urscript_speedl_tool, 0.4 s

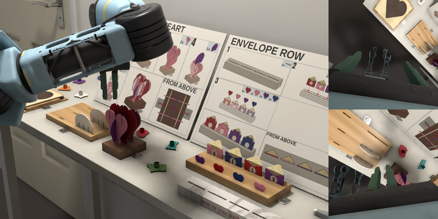R -149 480 1292, 0 100 -1, 100 0 3, 15. L -518 271 1397, 0 100 0, 95 0 -30, 110. Base. Camera 1400, 0 38 93, 100 1 0

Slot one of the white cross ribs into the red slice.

speedl(in_tool([0.074, -0.070, 0.036, 0.00, 0.00, -0.73]), a=5) # right
rq_move(211) # right
speedl(in_tool([0.000, 0.000, 0.000, 0.00, 0.00, 0.00]), a=5) # left
rq_move(0) # left
set_base([0.000, 0.000, 0.000])
